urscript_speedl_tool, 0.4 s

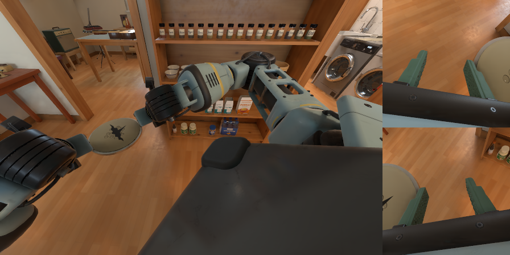R -162 310 383, -47 67 58, 77 -1 64, 60. L -348 312 222, -52 67 53, 73 2 69, 59. Base. Head -54 44. Camera 456, 0 69 73, 100 0 0

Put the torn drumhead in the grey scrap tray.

speedl(in_tool([0.000, 0.000, 0.000, 0.00, 0.00, 0.00]), a=5) # right
rq_move(110) # right
speedl(in_tool([0.000, 0.000, 0.000, 0.00, 0.00, 0.00]), a=5) # left
rq_move(112) # left
set_base([0.002, -0.003, 0.003])
set_head([0.00, 0.00])
